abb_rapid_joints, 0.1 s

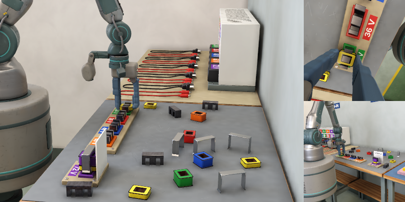R joints 2 24 135 -1 20 -69, 407 -17 36, 1 0 -100, -92 39 -1, 43. Torso joints 163. Camera 152 -1392 481, 25 92 -29, 97 -26 0
MoveAbsJ [2.4,24.5,135.0,-0.6,19.9,-68.8], vmax, fine, tool0;
g_MoveTo 42.8;
Set_torso [162.7];

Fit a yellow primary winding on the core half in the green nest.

MoveAbsJ [2.4,24.9,135.0,-0.7,19.5,-68.7], vmax, fine, tool0;
g_MoveTo 36.3;
